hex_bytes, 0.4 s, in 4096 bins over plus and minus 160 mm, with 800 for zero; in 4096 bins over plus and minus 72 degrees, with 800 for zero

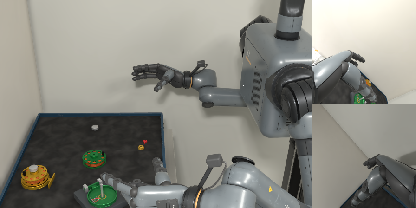R -31 617 1298, -78 6 -63, -62 -21 75, 96, tips 17 -13 122, 29 106 123, 6 107 125, -18 107 121. L -47 532 678, -48 9 88, 87 -8 48, 68, tips 17 12 122, 29 -102 124, 6 -44 75, -13 -40 67. Base. Camera 783, 0 48 88, 100 0 0

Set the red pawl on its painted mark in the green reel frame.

8008008008008008000008008008008008008008008008008008008007938829087FE7888F58D380274F7CB7EE8BD75A800800800800800800800800800
